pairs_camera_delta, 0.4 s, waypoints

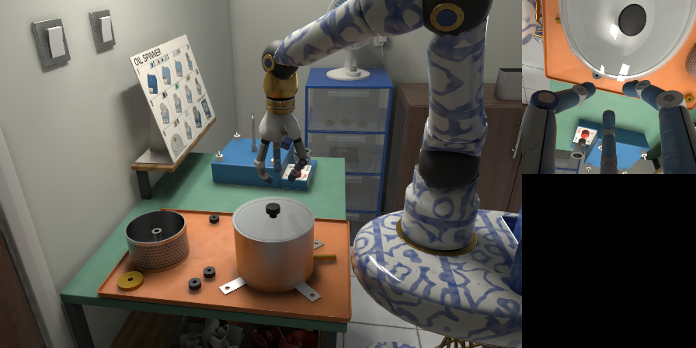R 42 -2 914, 1 87 49, -91 -19 37, 40, tips 0 -28 147, 25 14 147, -24 14 147. Base. Camera 594, -4 -90 -44

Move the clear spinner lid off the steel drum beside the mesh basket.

position x=-19 y=+36 z=-81 rotation rx=+0.0 ry=-0.2 rz=+0.4 grip=+1 thumb thumb_x=+0 thumb_y=-1 thumb_z=+0 index index_x=+0 index_y=+0 index_z=+0 middle middle_x=+0 middle_y=+0 middle_z=+0 | base forward=+0 left=+0 turn_left=+0.0
